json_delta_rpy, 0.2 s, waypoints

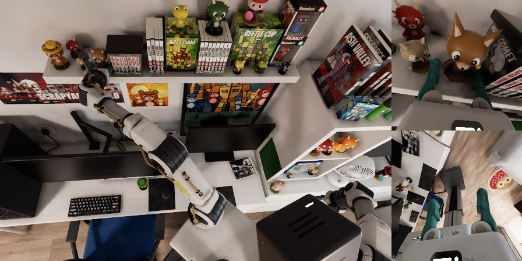R 385 -176 608, 0 0 -100, 0 -100 0, 72. L 158 799 844, 67 67 -32, 71 -71 -1, 58. Camera -142 179 1474, 44 25 -86, 63 -77 10

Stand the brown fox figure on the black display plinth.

{"right": {"position": {"x": 0.0, "y": -0.3, "z": 0.0}, "rotation": {"roll": 0.1, "pitch": 0.0, "yaw": 0.0}}, "left": {"position": {"x": 1.6, "y": 0.6, "z": 0.8}, "rotation": {"roll": 0.1, "pitch": -0.1, "yaw": 0.1}}}
